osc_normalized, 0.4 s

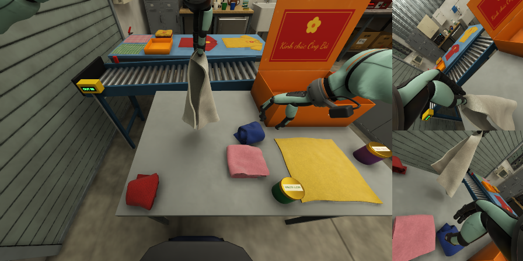R 487 -227 183, -10 10 -99, 74 67 -1, 34, tips 12 16 104, 18 63 105, 3 63 105. L 566 -12 356, 5 0 -100, -100 -3 -5, 0, tips 12 -29 105, 18 -41 105, 3 -43 106. Base. Head 0 36. Camera 213 -1 474, 64 0 -77, 0 -100 0

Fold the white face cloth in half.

[0.007, 0.112, 0.015, -0.131, -0.201, 0.136, 0.15, 0.000, 0.000, 0.000, 0.000, 0.000, 0.000, 0.000, 0.000, 0.000, 0.038, -0.017, 0.028, 0.003, 0.000, 0.025, 1.00, 0.000, 0.000, 0.000, 0.000, 0.000, 0.000, 0.000, 0.000, 0.000, 0.000, 0.000, 0.000, 0.000, 0.000]
